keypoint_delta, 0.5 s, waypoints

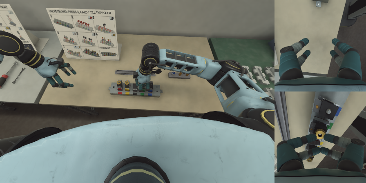R 16 478 249, -15 99 -4, 27 1 -96, 14, tips 19 -15 109, 19 15 108, -19 6 107, -19 -6 107. L -350 408 245, 22 98 2, 7 0 -100, 58, tips 19 37 131, 19 -37 131, -19 -36 131, -19 37 131. Base. Camera 574, 0 92 40, 100 0 0

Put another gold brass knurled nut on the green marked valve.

R501503502519499512483499541t500503499i500494496m500498499r500502498 L500500500500501496500500505t500500500i500500500m500500500r500500500 B500500500
